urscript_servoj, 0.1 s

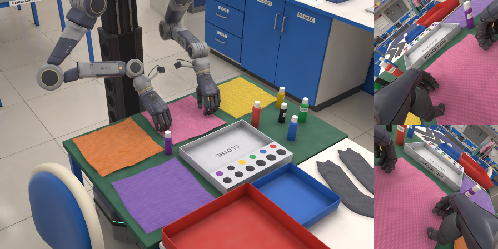R joints 78 37 -142 115 -13 -66 74, 328 -79 15, 1 9 -100, 100 9 2, 35, tips 15 23 124, 21 72 125, 4 74 125, -12 71 122, -28 73 109. L joints -7 -26 -6 116 1 -51 2, 339 114 16, 2 -9 -100, -98 18 -3, 39, tips 15 -21 124, 21 -74 125, 4 -75 126, -12 -75 122, -28 -77 110. Torso joints 635. Base. Camera 1476 -794 958, -66 48 -57, 58 81 0
servoj([1.3604, 0.6538, -2.4812, 2.0154, -0.2250, -1.1456, 1.2879]) # right
rq_move(162) # right
set_thumb([0.015, 0.023, 0.124]) # right
set_index([0.021, 0.072, 0.125]) # right
set_middle([0.004, 0.074, 0.125]) # right
set_ring([-0.012, 0.071, 0.122]) # right
set_little([-0.028, 0.073, 0.109]) # right
servoj([-0.1260, -0.4512, -0.0965, 2.0288, 0.0206, -0.8981, 0.0351]) # left
rq_move(152) # left
set_thumb([0.015, -0.021, 0.124]) # left
set_index([0.021, -0.074, 0.125]) # left
set_middle([0.004, -0.075, 0.126]) # left
set_ring([-0.012, -0.075, 0.122]) # left
set_little([-0.028, -0.077, 0.110]) # left
set_torso([0.635])
set_base([0.000, 0.000, 0.0000])

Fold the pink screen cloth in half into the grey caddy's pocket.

servoj([1.3608, 0.6543, -2.4826, 2.0113, -0.2281, -1.1409, 1.2908]) # right
rq_move(203) # right
set_thumb([0.016, 0.035, 0.122]) # right
set_index([0.021, 0.067, 0.125]) # right
set_middle([0.004, 0.070, 0.125]) # right
set_ring([-0.012, 0.069, 0.122]) # right
set_little([-0.028, 0.071, 0.109]) # right
servoj([-0.1264, -0.4536, -0.0960, 2.0250, 0.0217, -0.8966, 0.0340]) # left
rq_move(151) # left
set_thumb([0.015, -0.020, 0.125]) # left
set_index([0.021, -0.072, 0.125]) # left
set_middle([0.004, -0.072, 0.126]) # left
set_ring([-0.012, -0.073, 0.122]) # left
set_little([-0.028, -0.075, 0.110]) # left
set_base([0.000, 0.000, 0.0001])
